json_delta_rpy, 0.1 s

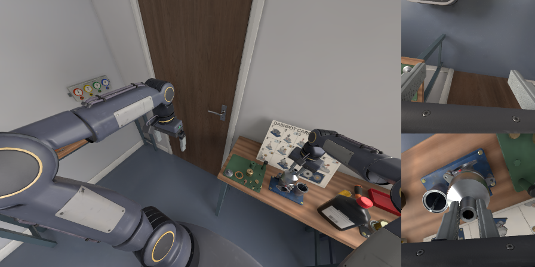R 564 -217 165, 0 0 -100, 42 91 0, 21. L 331 314 338, 0 0 -100, 0 100 0, 110. Base. Camera 47 37 741, 66 32 -68, 44 -90 0

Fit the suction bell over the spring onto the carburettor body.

{"right": {"position": {"x": -0.3, "y": 0.8, "z": -2.3}, "grip": 0.14}}
